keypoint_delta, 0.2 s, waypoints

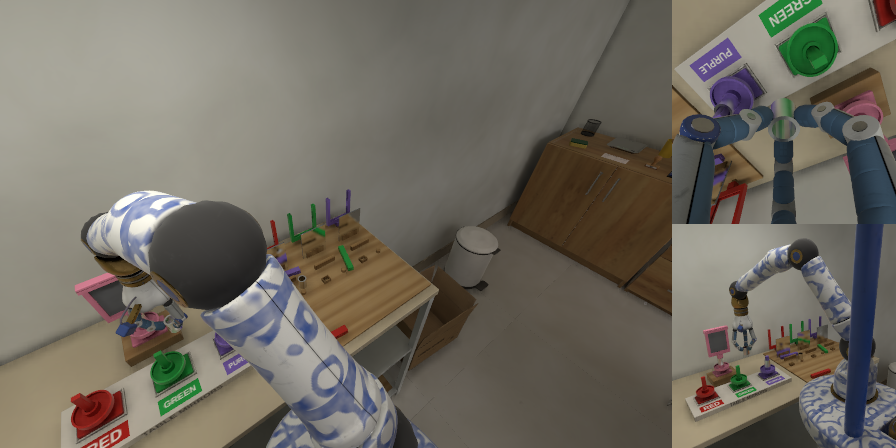R -362 566 347, 1 100 1, -91 0 42, 22, tips 0 -19 145, 17 9 146, -16 9 146. Base. Camera 1618, 0 65 76, 100 0 0

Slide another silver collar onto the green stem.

R473505475486501506513500494t500506497i492494496m509495496 B500500500
